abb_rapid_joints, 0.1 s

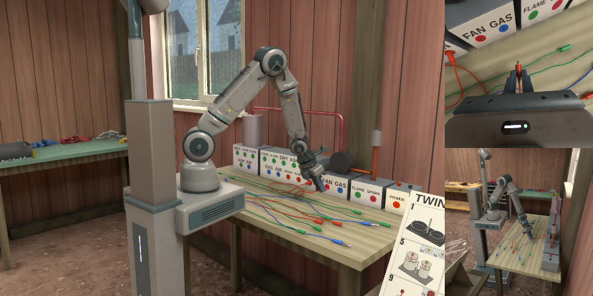R joints 43 36 16 125 30 -12 -39, 508 -247 75, 44 -22 -87, -43 -90 1, 12. Torso joints 568. Base. Camera -765 -890 522, 71 67 -19, 68 -73 -2
MoveAbsJ [43.2,36.4,15.8,125.3,30.1,-11.9,-38.6], vmax, fine, tool0;
g_MoveTo 11.6;
Set_torso [568.0];
Set_base [0.0,0.0,0.0];

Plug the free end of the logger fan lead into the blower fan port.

MoveAbsJ [44.5,38.9,19.4,124.3,21.9,-11.8,-38.2], vmax, fine, tool0;
g_MoveTo 8.0;
